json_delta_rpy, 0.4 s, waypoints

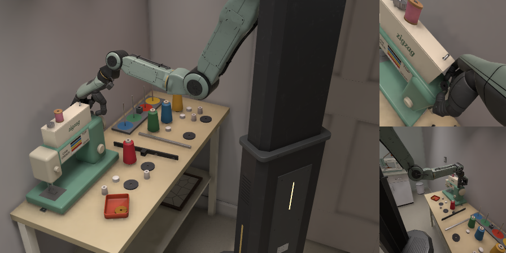R 559 389 220, 0 0 -100, 56 83 0, 23, tips 22 27 129, 22 86 130, 8 53 89, -13 49 80. Base. Camera -918 764 1102, 74 -41 -54, -48 -88 0

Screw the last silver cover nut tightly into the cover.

{"arm": {"position": {"x": -0.4, "y": 0.1, "z": -1.0}, "rotation": {"roll": 0.0, "pitch": -0.2, "yaw": -0.2}, "grip": 0.08, "thumb": {"thumb_x": 0.0, "thumb_y": 10.5, "thumb_z": 0.0}, "index": {"index_x": 1.1, "index_y": -10.6, "index_z": 0.0}, "middle": {"middle_x": 0.0, "middle_y": -0.4, "middle_z": -0.8}, "ring": {"ring_x": 0.0, "ring_y": -0.3, "ring_z": -0.4}}}
